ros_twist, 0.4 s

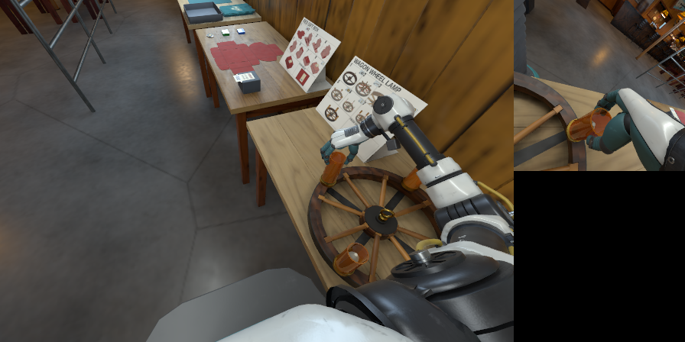R 422 -448 962, 0 -1 -100, 46 89 -1, 47, tips 15 13 124, 24 75 125, 6 75 125, -10 43 56, -22 42 51. Base. Camera 67 -32 1503, 58 -21 -78, -34 -94 0

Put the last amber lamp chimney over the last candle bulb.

twist: {linear: {x: -0.002, y: 0.001, z: -0.015}, angular: {x: 0.00, y: 0.00, z: 0.00}}
gripper: {position: 0.032}
thumb: {thumb_x: 0.000, thumb_y: 0.000, thumb_z: 0.000}
index: {index_x: 0.000, index_y: 0.000, index_z: 0.000}
middle: {middle_x: 0.000, middle_y: 0.000, middle_z: 0.000}
ring: {ring_x: 0.000, ring_y: 0.000, ring_z: 0.000}
little: {little_x: 0.000, little_y: 0.000, little_z: 0.000}
cmd_vel: {linear: {x: 0.000, y: 0.000}, angular: {z: 0.000}}
